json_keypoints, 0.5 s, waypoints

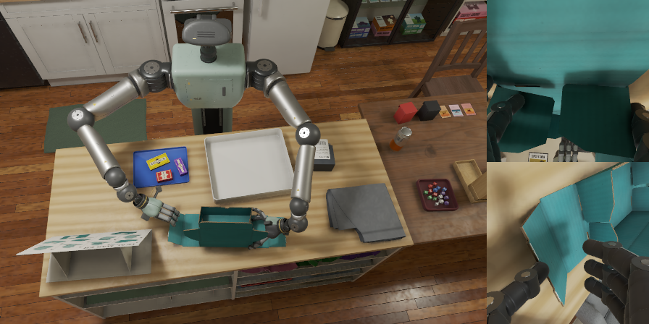R 613 -180 85, 22 65 -73, 24 69 68, 36, tips 0 -29 145, 23 24 146, 0 25 146, -23 24 146. L 662 171 32, -12 -72 -69, 98 -19 3, 109, tips 0 72 145, 23 -81 143, 0 -55 150, -23 -94 134. Base. Camera 1189 30 1584, -49 7 -87, 6 100 4
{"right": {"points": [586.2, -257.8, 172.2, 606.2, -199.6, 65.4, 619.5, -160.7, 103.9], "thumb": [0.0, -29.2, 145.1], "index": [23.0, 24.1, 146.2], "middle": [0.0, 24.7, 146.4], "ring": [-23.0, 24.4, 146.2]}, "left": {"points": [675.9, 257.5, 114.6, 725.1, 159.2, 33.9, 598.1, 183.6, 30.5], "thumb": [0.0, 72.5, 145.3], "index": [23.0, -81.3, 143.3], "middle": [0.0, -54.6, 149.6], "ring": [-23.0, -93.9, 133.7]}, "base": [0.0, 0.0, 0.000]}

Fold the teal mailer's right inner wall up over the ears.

{"right": {"points": [585.9, -251.2, 174.6, 606.2, -191.0, 69.4, 618.7, -154.6, 106.1], "thumb": [0.0, -26.1, 144.5], "index": [23.0, 23.5, 146.1], "middle": [0.0, 24.2, 146.3], "ring": [-23.0, 23.8, 146.1]}, "left": {"points": [675.3, 256.4, 112.1, 718.2, 158.5, 32.7, 605.0, 180.5, 28.3], "thumb": [0.0, 57.4, 150.3], "index": [23.0, -49.6, 152.1], "middle": [0.0, -55.0, 149.7], "ring": [-23.0, -90.9, 135.7]}, "base": [0.0, 0.0, -0.001]}
